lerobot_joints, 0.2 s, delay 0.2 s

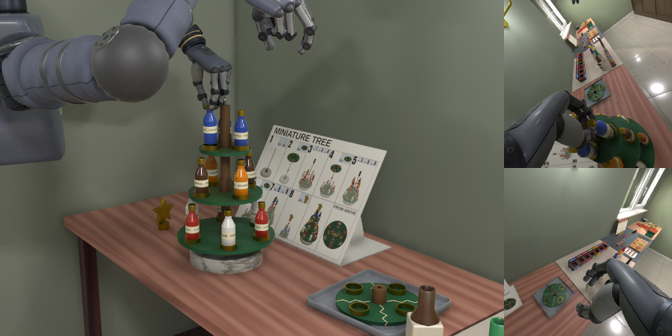R joints 106 73 -64 120 -104 103 -86, 476 -337 1334, 31 29 -90, 69 -72 0, 43, tips 14 18 124, 24 75 125, 6 76 125, -10 40 66, -22 39 60. L joints 65 36 -44 118 77 -86 9, 467 65 1171, 2 -5 -100, -49 87 -5, 8, tips 15 -33 124, 24 -58 125, 5 -54 125, -10 -42 56, -22 -42 51. Torso joints 788. Base. Camera 34 -1324 1409, 35 90 -26, 93 -36 0
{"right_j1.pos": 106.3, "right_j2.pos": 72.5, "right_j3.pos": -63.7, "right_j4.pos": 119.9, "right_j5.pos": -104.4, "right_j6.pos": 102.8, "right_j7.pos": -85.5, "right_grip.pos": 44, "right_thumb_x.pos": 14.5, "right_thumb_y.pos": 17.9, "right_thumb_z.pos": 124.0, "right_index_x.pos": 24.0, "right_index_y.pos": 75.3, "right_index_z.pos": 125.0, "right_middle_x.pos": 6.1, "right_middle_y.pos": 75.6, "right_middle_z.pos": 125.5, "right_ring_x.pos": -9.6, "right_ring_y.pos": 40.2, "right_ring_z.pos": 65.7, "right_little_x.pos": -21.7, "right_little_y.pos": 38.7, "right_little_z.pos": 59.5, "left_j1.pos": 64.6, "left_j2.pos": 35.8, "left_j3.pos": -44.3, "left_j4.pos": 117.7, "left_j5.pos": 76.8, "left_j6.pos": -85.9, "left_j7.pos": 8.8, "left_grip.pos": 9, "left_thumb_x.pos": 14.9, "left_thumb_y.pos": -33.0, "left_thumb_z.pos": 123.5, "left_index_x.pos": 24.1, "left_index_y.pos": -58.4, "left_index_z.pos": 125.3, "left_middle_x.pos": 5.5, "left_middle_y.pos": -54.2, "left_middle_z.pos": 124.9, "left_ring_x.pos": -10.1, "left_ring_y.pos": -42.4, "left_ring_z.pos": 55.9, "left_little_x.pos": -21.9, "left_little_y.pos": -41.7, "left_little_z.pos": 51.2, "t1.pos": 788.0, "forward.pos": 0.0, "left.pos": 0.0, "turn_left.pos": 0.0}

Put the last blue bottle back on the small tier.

{"right_j1.pos": 106.3, "right_j2.pos": 72.5, "right_j3.pos": -63.7, "right_j4.pos": 120.0, "right_j5.pos": -104.4, "right_j6.pos": 102.8, "right_j7.pos": -85.5, "right_grip.pos": 44, "right_thumb_x.pos": 14.6, "right_thumb_y.pos": 17.9, "right_thumb_z.pos": 124.0, "right_index_x.pos": 24.0, "right_index_y.pos": 74.9, "right_index_z.pos": 125.0, "right_middle_x.pos": 6.0, "right_middle_y.pos": 76.0, "right_middle_z.pos": 125.1, "right_ring_x.pos": -9.7, "right_ring_y.pos": 40.3, "right_ring_z.pos": 64.8, "right_little_x.pos": -21.5, "right_little_y.pos": 38.7, "right_little_z.pos": 59.5, "left_j1.pos": 62.9, "left_j2.pos": 36.2, "left_j3.pos": -44.8, "left_j4.pos": 118.1, "left_j5.pos": 75.6, "left_j6.pos": -84.7, "left_j7.pos": 8.3, "left_grip.pos": 0, "left_thumb_x.pos": 16.0, "left_thumb_y.pos": -44.1, "left_thumb_z.pos": 120.3, "left_index_x.pos": 22.7, "left_index_y.pos": -51.6, "left_index_z.pos": 123.0, "left_middle_x.pos": 5.3, "left_middle_y.pos": -49.3, "left_middle_z.pos": 122.7, "left_ring_x.pos": -10.6, "left_ring_y.pos": -42.0, "left_ring_z.pos": 56.4, "left_little_x.pos": -21.2, "left_little_y.pos": -40.8, "left_little_z.pos": 51.8, "t1.pos": 788.0, "forward.pos": 0.0, "left.pos": 0.0, "turn_left.pos": 0.0}
